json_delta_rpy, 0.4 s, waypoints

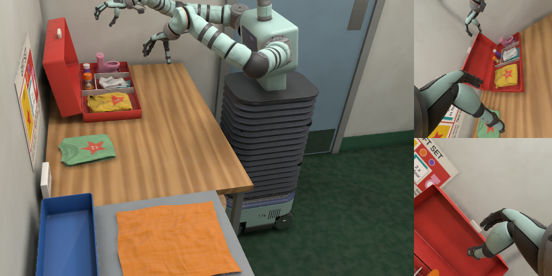R 751 -123 1135, 51 0 -86, 86 7 51, 50, tips 13 8 105, 18 71 105, 3 71 105. L 585 226 1103, 11 0 -99, -70 71 -8, 81, tips 12 11 103, 18 -89 104, 4 -89 106. Base. Camera 836 1610 1671, -27 -79 -55, -96 28 7

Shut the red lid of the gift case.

{"right": {"position": {"x": 2.4, "y": -0.3, "z": -2.9}, "rotation": {"roll": 0.2, "pitch": 0.4, "yaw": -0.1}, "thumb": {"thumb_x": 0.1, "thumb_y": -0.3, "thumb_z": 0.0}, "index": {"index_x": 0.0, "index_y": -0.4, "index_z": 0.0}, "middle": {"middle_x": 0.0, "middle_y": 0.4, "middle_z": 0.0}}, "left": {"position": {"x": 1.7, "y": -0.2, "z": -1.3}, "rotation": {"roll": 0.0, "pitch": 0.0, "yaw": 0.3}, "thumb": {"thumb_x": 0.1, "thumb_y": -0.5, "thumb_z": 0.5}, "index": {"index_x": 0.3, "index_y": 0.6, "index_z": 0.3}, "middle": {"middle_x": 0.0, "middle_y": -0.1, "middle_z": -0.1}}, "base": {"forward": 0.1, "left": 0.1, "turn_left": 0.0}}
